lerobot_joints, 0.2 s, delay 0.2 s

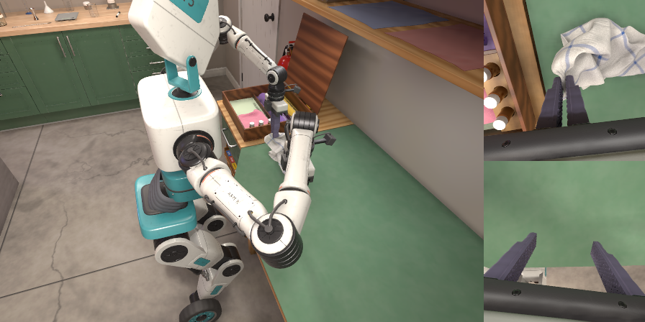R joints 110 78 -88 132 -72 103 -112, 305 -307 152, 0 0 -100, -20 -98 0, 90. L joints 121 26 -124 104 117 -63 62, 437 98 75, 0 -7 -100, -3 -100 7, 7. Torso joints 280. Base. Camera -36 -818 812, 25 71 -66, 94 -34 -1
{"right_j1.pos": 110.3, "right_j2.pos": 77.8, "right_j3.pos": -87.6, "right_j4.pos": 132.2, "right_j5.pos": -71.5, "right_j6.pos": 103.3, "right_j7.pos": -111.7, "right_grip.pos": 70, "left_j1.pos": 121.4, "left_j2.pos": 25.7, "left_j3.pos": -124.0, "left_j4.pos": 104.0, "left_j5.pos": 116.6, "left_j6.pos": -63.1, "left_j7.pos": 62.0, "left_grip.pos": 6, "t1.pos": 280.0, "forward.pos": 0.0, "left.pos": 0.0, "turn_left.pos": 0.0}

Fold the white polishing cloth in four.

{"right_j1.pos": 110.4, "right_j2.pos": 77.7, "right_j3.pos": -87.6, "right_j4.pos": 132.2, "right_j5.pos": -71.5, "right_j6.pos": 103.3, "right_j7.pos": -111.6, "right_grip.pos": 70, "left_j1.pos": 121.0, "left_j2.pos": 25.9, "left_j3.pos": -124.2, "left_j4.pos": 103.9, "left_j5.pos": 116.4, "left_j6.pos": -63.1, "left_j7.pos": 61.7, "left_grip.pos": 4, "t1.pos": 280.0, "forward.pos": 0.0, "left.pos": 0.0, "turn_left.pos": 0.0}
